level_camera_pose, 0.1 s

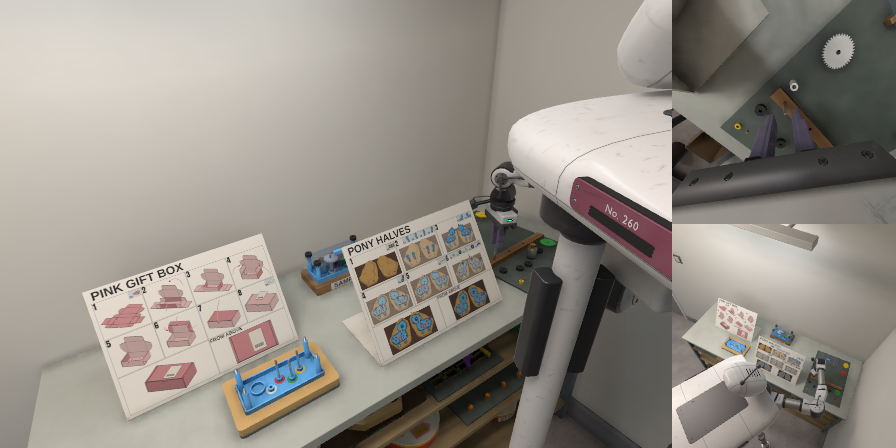R 448 638 1008, 0 100 0, -8 0 100, 22. Base. Camera 730, -4 46 89, 100 9 0
R612660502500600500492500600022 B500500500

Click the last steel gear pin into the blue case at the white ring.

R612660502500600500493500600022
